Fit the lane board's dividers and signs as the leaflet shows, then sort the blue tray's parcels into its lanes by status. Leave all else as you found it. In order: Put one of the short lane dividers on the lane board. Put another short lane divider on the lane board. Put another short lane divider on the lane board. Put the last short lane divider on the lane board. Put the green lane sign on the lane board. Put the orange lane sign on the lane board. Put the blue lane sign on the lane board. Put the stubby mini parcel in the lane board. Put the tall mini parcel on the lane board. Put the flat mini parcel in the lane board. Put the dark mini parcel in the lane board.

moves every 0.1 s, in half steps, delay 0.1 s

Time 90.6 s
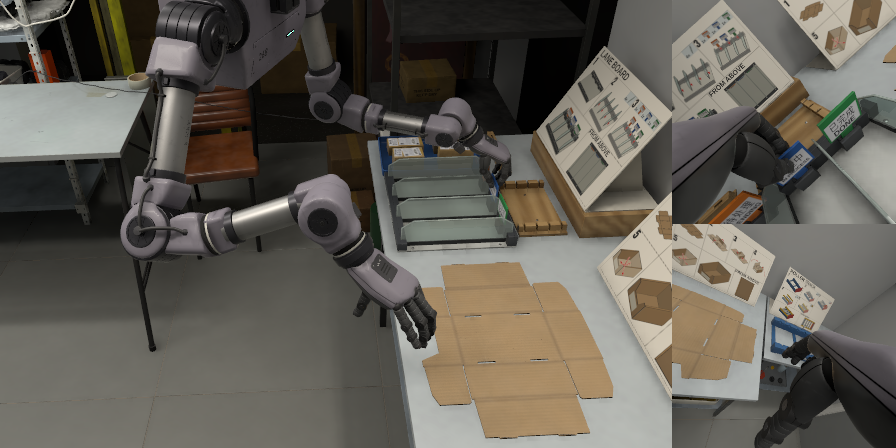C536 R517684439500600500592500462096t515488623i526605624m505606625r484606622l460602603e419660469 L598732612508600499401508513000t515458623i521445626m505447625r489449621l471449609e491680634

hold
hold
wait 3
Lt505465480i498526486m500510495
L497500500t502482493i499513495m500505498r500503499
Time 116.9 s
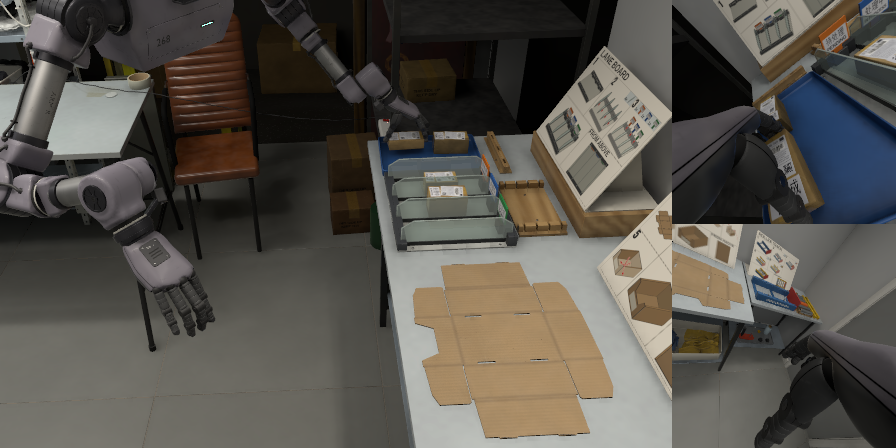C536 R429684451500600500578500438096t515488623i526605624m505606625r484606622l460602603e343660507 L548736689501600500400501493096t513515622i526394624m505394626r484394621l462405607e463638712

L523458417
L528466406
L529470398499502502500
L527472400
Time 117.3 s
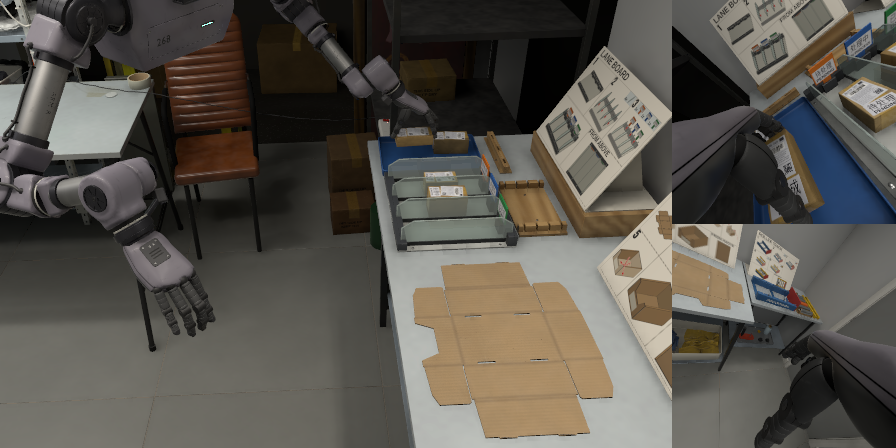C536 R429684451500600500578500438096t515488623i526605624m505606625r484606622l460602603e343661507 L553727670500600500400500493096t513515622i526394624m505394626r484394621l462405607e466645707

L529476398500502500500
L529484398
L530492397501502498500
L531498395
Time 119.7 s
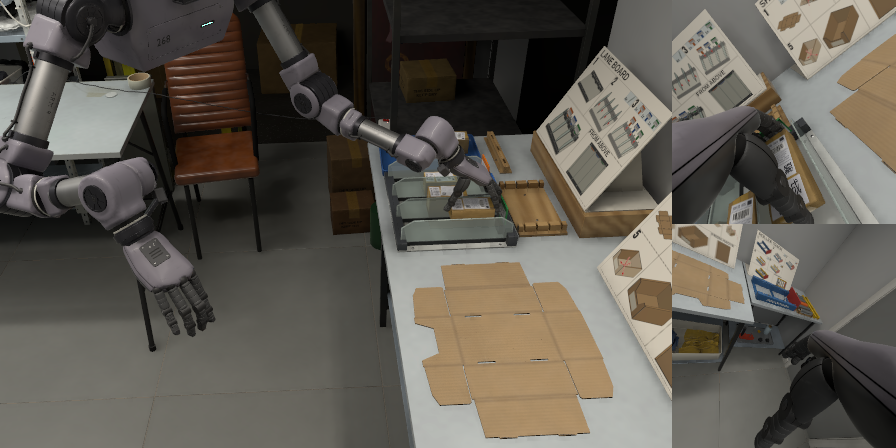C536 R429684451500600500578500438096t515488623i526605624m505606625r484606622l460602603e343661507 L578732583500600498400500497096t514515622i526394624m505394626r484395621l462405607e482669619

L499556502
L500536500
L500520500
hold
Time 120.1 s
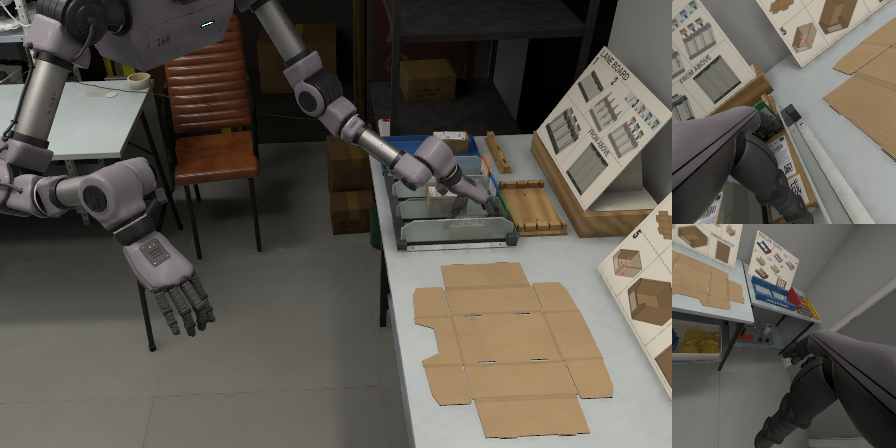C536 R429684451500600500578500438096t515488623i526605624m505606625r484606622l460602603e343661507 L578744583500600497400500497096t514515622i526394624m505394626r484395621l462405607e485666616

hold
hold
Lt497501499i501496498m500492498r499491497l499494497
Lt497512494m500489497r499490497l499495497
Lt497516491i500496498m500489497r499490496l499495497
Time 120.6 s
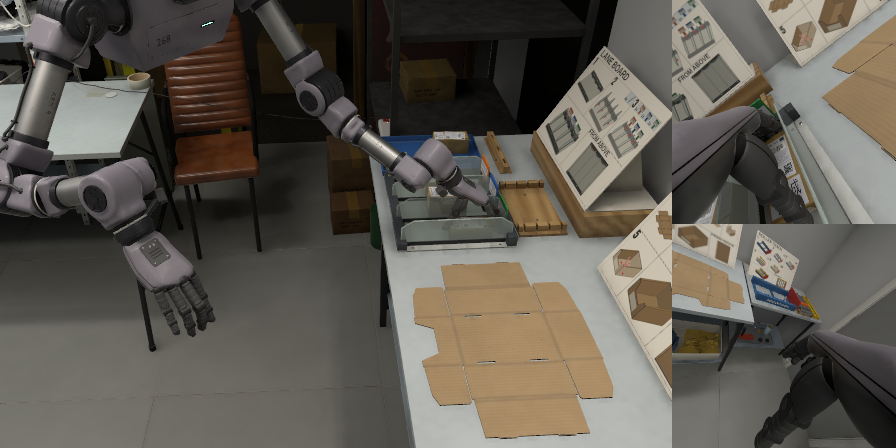C536 R429684451500600500578500438096t515488623i526605624m505606625r484606622l460602603e343661507 L578744583500600497400500496096t512515622i526392623m505390625r484390620l461402605e485666616

Lt498512494i501493497m500495500l498493496
Lt500501500i501491496m500498501r500499500l499495498
L503500500t500495503i501491496r500502502l499496498
Lt500496502r500504503
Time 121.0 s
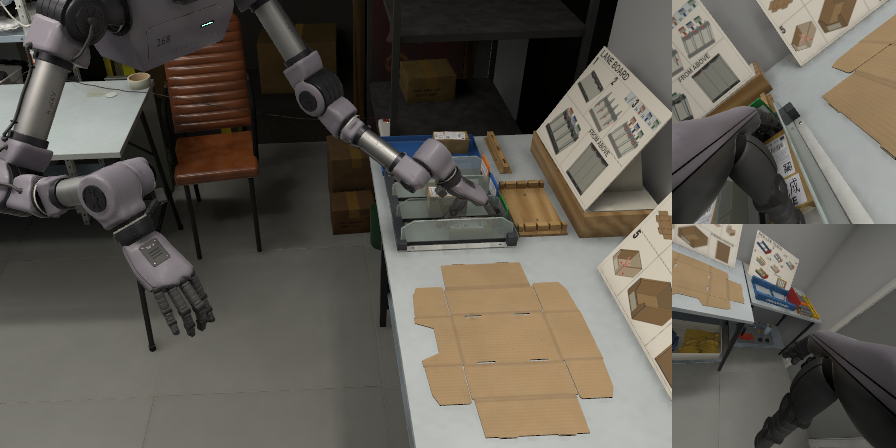C536 R429684451500600500578500438096t515488623i526605624m505606625r484606622l460602603e343660507 L578744583501600497400500496096t511525617i527383619m505385625r483384618l460395601e485666616

Lr500505502
Lm500498499r500501500
Lt500499500m500498498
Lm500497498r500498499
Lt500499501m500496498
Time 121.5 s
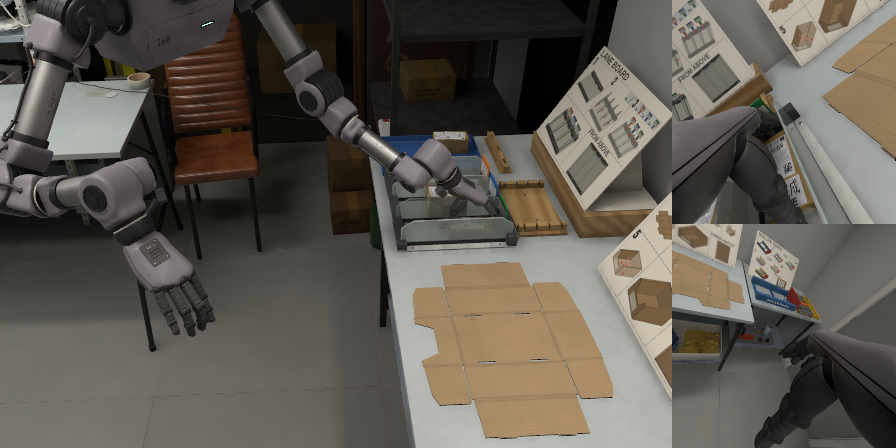C536 R429684451500600500578500438096t515488623i526605624m505606625r484606622l460602603e343661507 L578745583501600497400500496096t511522618i528379617m505386624r483387619l459394601e485666616

Lt501497501m500496498r500499499
Lt500499501m500496499
L502494501t500501500
L502484501t500501500m500497500
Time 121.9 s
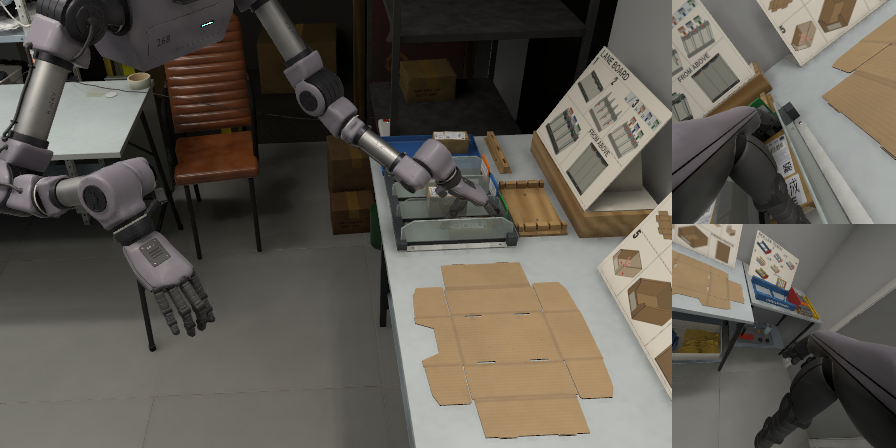C536 R429684451500600500578500438096t515488623i526605624m505606625r484606622l460602603e343661507 L578744583500600497400500496096t511520620i528379617m505385624r483386618l459394601e485666616

L503462500t500503499m500498501
L503432500m500499501
L501418508m500502500
L500420521m500502500
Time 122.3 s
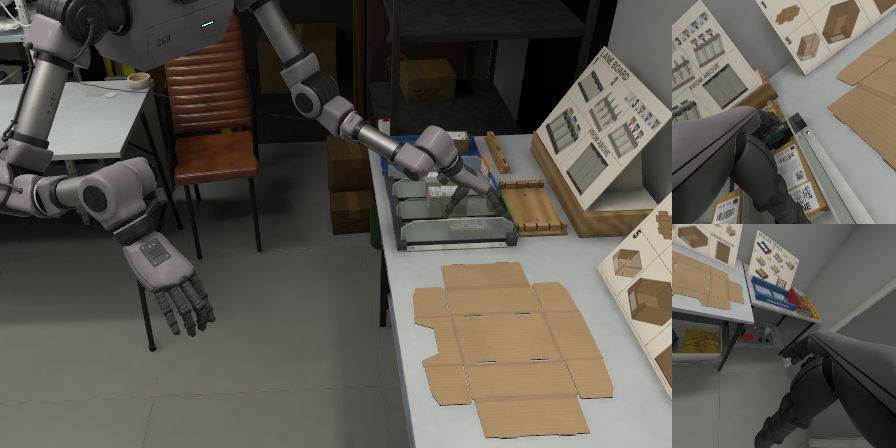C536 R429684451500600500578500438096t515488623i526605624m505606625r484606622l460602603e343660507 L578731583501600497400501496096t511522619i528379617m505384625r483386618l459394601e481669620

L501440545502502501500t500502499
L501466577t500502499i500501501r500499501
L502488599502502501500
L503498608
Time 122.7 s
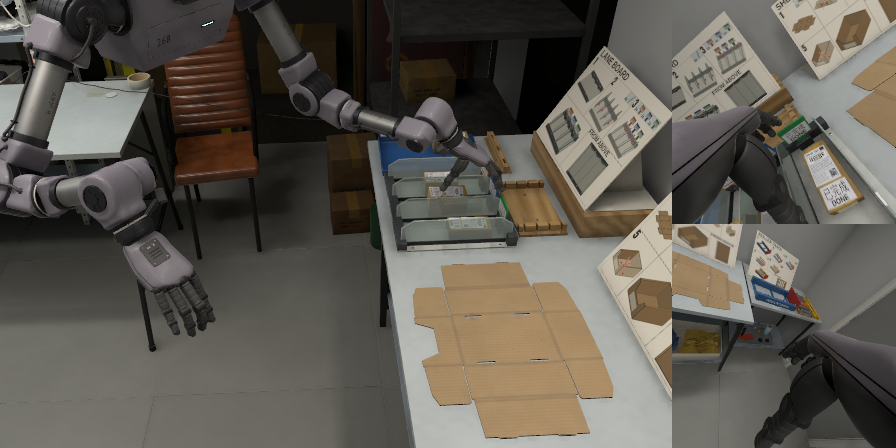C536 R429684451500600500578500438096t515488623i526605624m505606625r484606622l460602603e343660507 L579722599500600498400500498096t511524618i528380617m505385625r483385619l459394601e480673634

L505500609500502500500m500500499
L503500608
L503500610502502501500
L505500609
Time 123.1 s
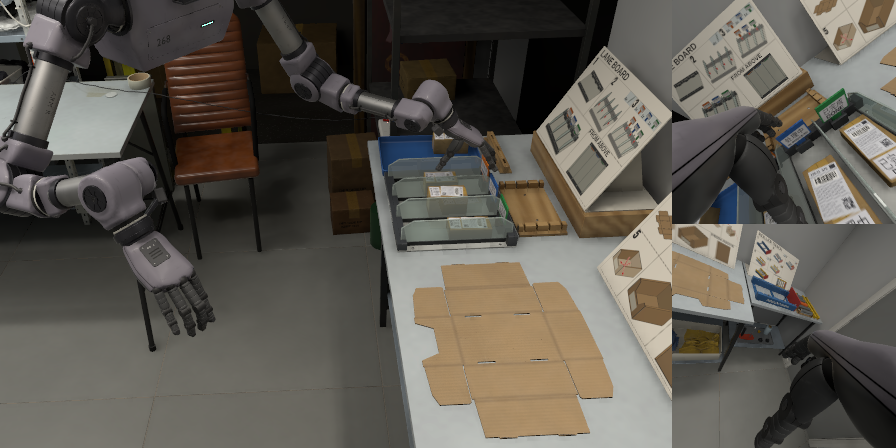C536 R429684451500600500578500438096t515488623i526605624m505606625r484606622l460602603e343660507 L579722623500600498400500499096t511524618i527380618m505385624r483385619l459394601e480671656

L506500607
L505500609500502500500
L503502610
L503506608501502498500
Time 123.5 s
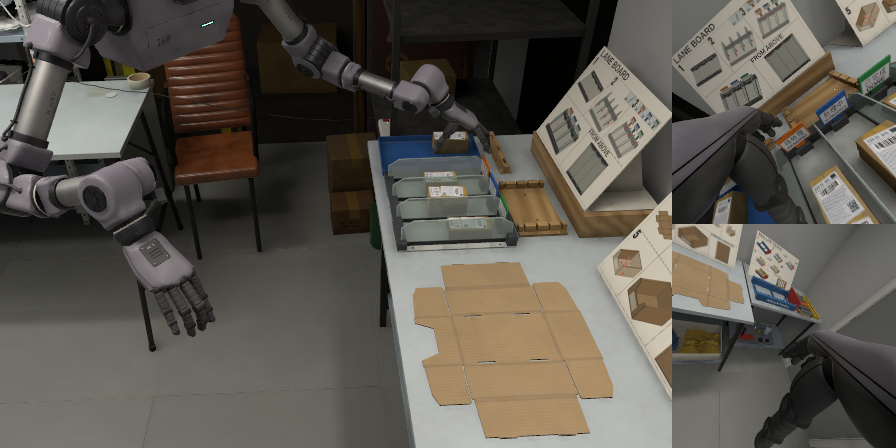C536 R429684451500600500578500438096t515488623i526605624m505606625r484606622l460602603e343660507 L580723647500600498400500500096t511524618i527380618m505385624r483385619l459394601e480663678

L503512608
L503516608
L504518606502502501500
L504520606
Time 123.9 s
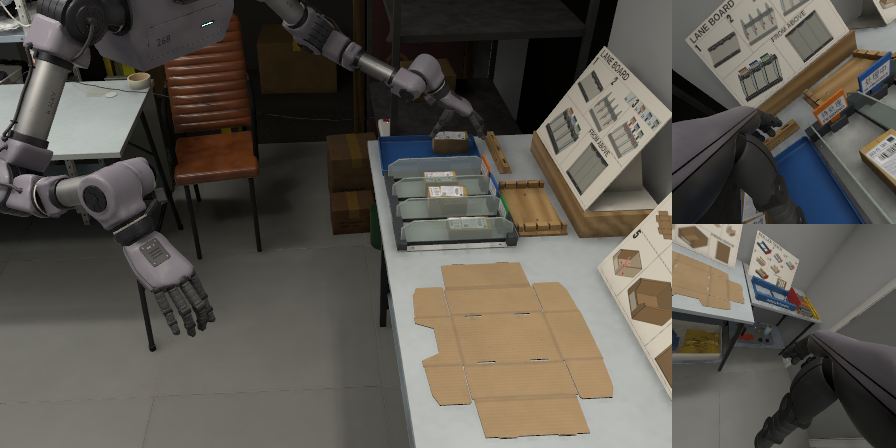C536 R429684451500600500578500438096t515488623i526605624m505606625r484606622l460602603e343660507 L581725668500600499400500502096t511524618i527380618m505385624r483385619l459394601e480656689

L504520600
L501518588
L502512562501500498500
L501508535
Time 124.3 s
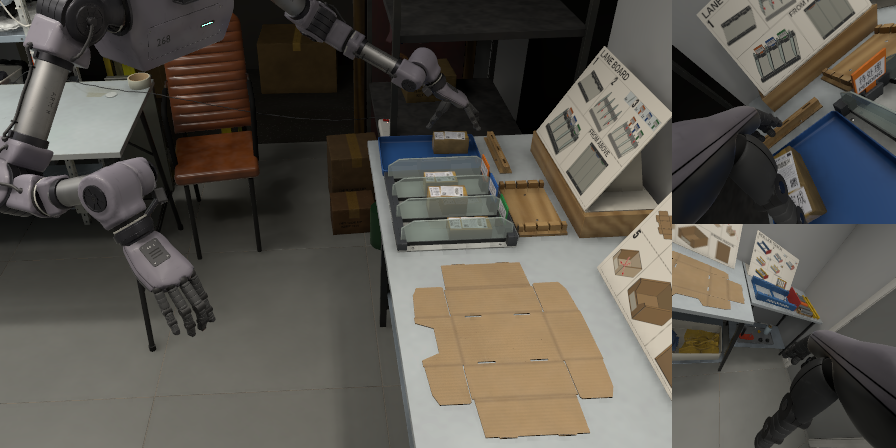C536 R429684451500600500578500438096t515488623i526605624m505606625r484606622l460602603e343660507 L582730690500600499400500502096t511524618i527381618m505385624r483385619l459394601e483649695

L501502511
hold
L500500500
hold
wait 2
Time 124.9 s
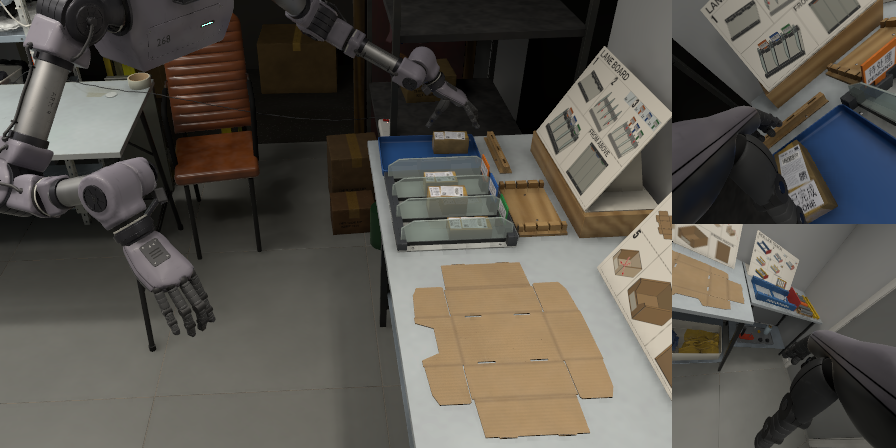C536 R429684451500600500578500438096t515488623i526605624m505606625r484606622l460602603e343661507 L582730691500600500400500502096t511524618i527381618m505385624r483385619l459394601e483648695

hold
L500512500
L500524500
L498536499
L499544502
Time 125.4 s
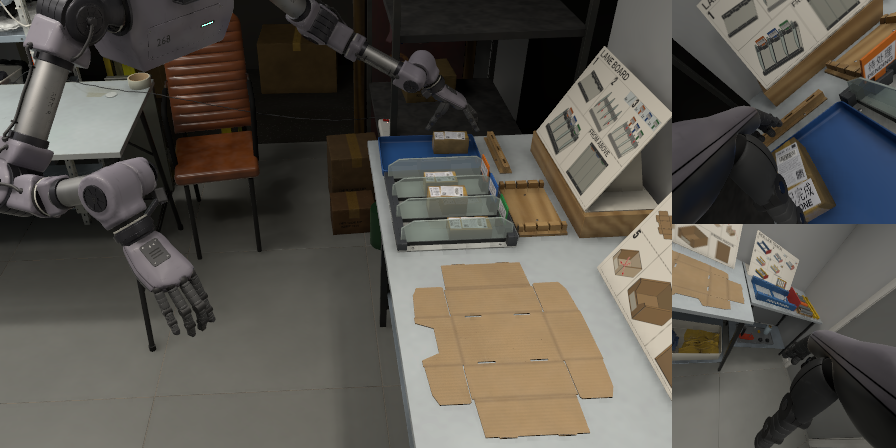C536 R429684451500600500578500438096t515488623i526605624m505606625r484606622l460602603e343661507 L582734691500600500400500502096t511524618i527381618m505385624r483385619l459394601e483650693

L500536500
L501524498
L500512500
hold
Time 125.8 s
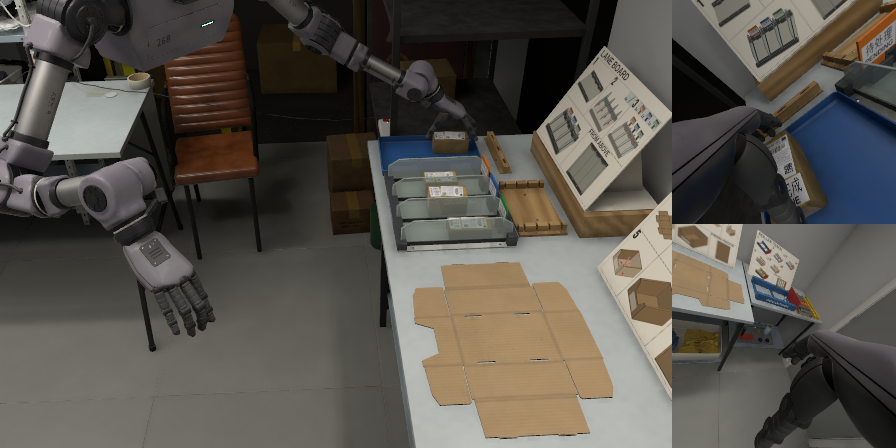C536 R429684451500600500578500438096t515488623i526605624m505606625r484606622l460602603e343661507 L582741691500600500400500502096t511524618i527381618m505385624r483385619l459394601e485655686

hold
hold
Lt504487506i498514507m500510502r501510503l501505503
Lt504484507i498518508m500513502r501514503l502507504
Lm500511501
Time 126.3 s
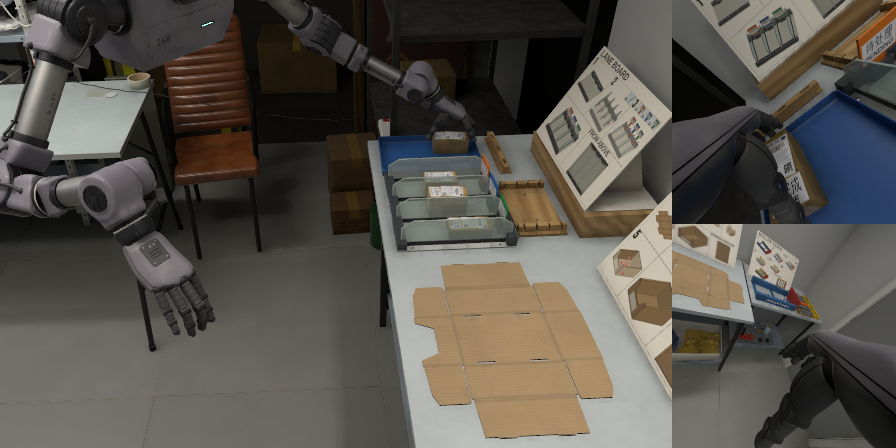C536 R429684451500600500578500438096t515488623i526605624m505606625r484606622l460602603e343661507 L582741691500600500400500502096t514516622i526391623m505394625r484394622l461400604e485655686

Lt501496501i500504501m500501500r500502500l501503502
L500496500t500487504i500506502m500500501l500499500
L498486499t500476506i499511504m500503501r500501500
L497468495t500468506i499514504m500507501r500503501
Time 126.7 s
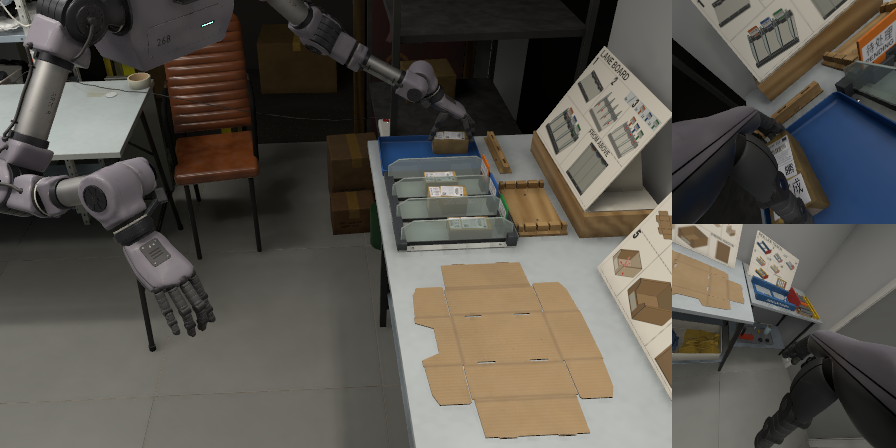C536 R429684451500600500578500438096t515488623i526605624m505606625r484606622l460602603e343661507 L582739691500600500400500502096t514514622i526394624m505395626r484395621l461403606e485655687

L494448482t501471505r500505501
L488444456i499514504
L480448428t501474505i499515504m500508501
L474454413499498502500i499515504
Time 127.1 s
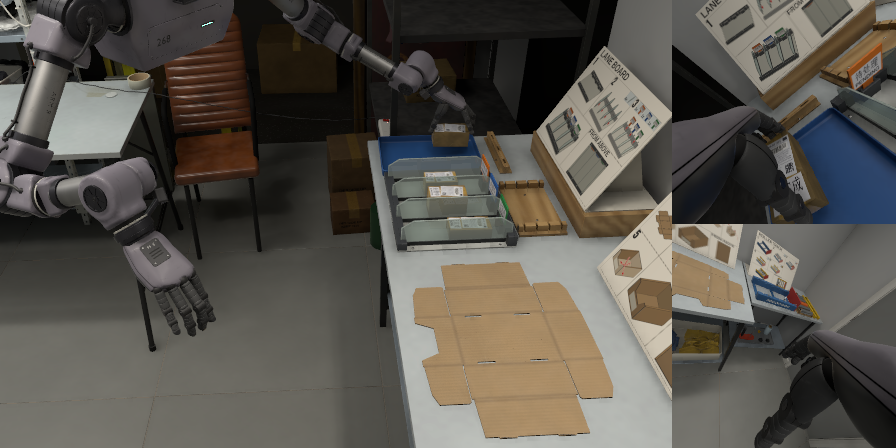C536 R429684451500600500578500438096t515488623i526605624m505606625r484606622l460602603e343660507 L579728682501600500400501502096t514512623i526393624m505395626r484395621l461403606e480649697

L474458407
L474462404
L472466403
L472476400
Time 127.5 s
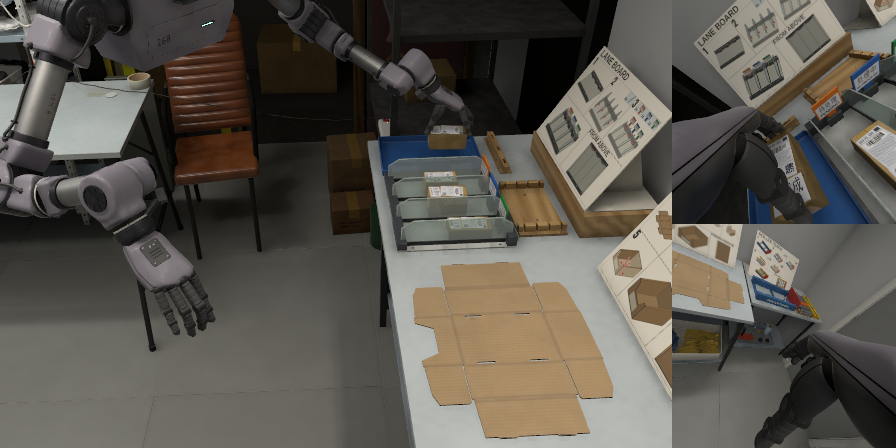C536 R429684451500600500578500438096t515488623i526605624m505606625r484606622l460602603e343661507 L573719660500600500400500501096t514513623i526394624m505395626r484395621l461403606e476652696

L472488400500498500500
L470496396i499513504
L470500396
L470498396499500502500
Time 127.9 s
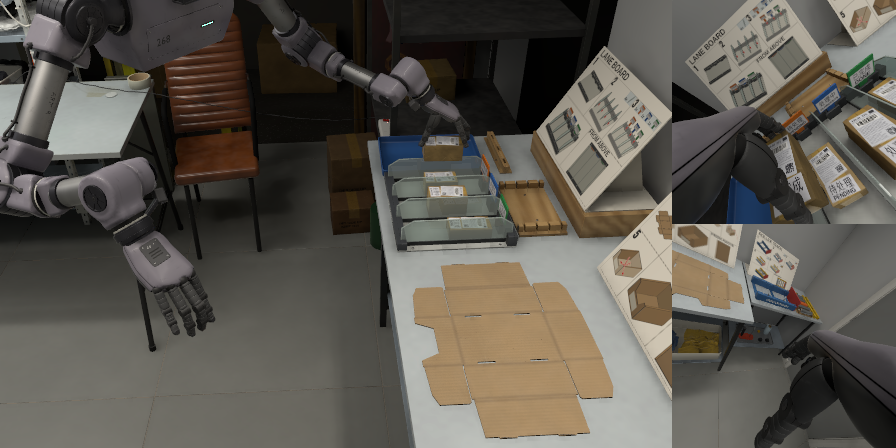C536 R429684451500600500578500438096t515488623i526605624m505606625r484606622l460602603e343661507 L566718638501600500400501500096t514513623i526393624m505395626r484395621l461403606e471666681

L470498396499498502500
L471500399500498500500
L470500396
L470500396
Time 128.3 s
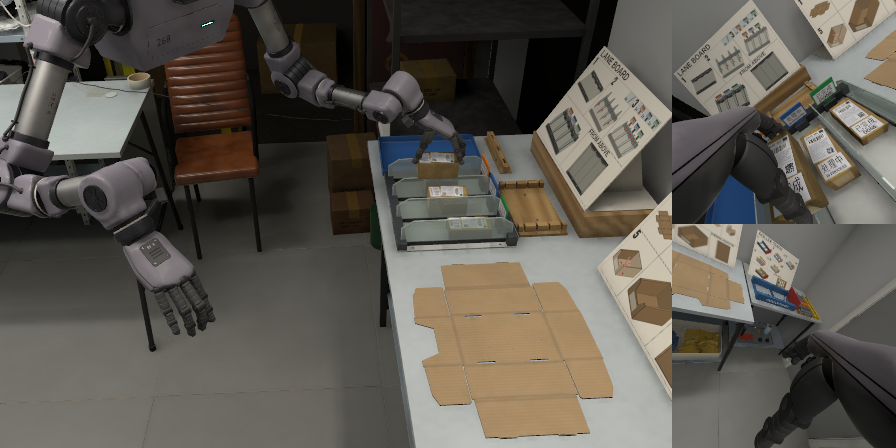C536 R429684451500600500578500438096t515488623i526605624m505606625r484606622l460602603e343661507 L559718615500600500400500498096t514513623i526393624m505395626r484395621l461403606e464677656

L470500396500498500500
L470500396
L471498399
L474498410
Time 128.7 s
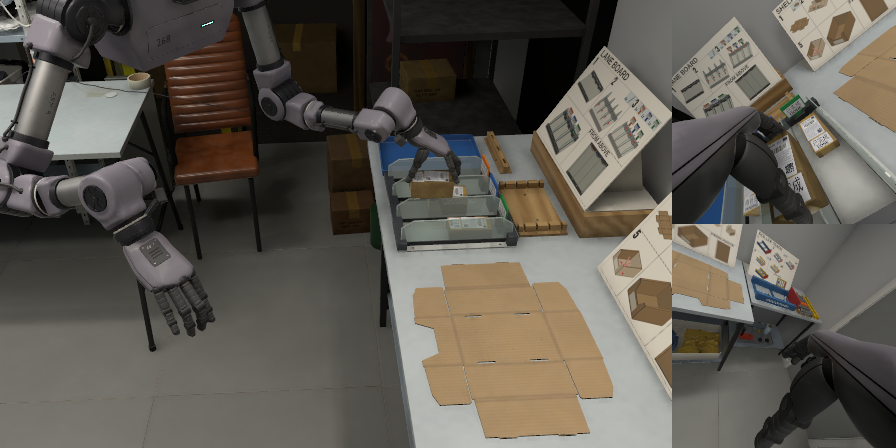C536 R429684451500600500578500438096t515488623i526605624m505606625r484606622l460602603e343661507 L553718593500600500400500497096t514513623i526393624m505395626r484395621l461403606e458679632

L480500428i500513504r500506502
L487500457
L494500482
hold
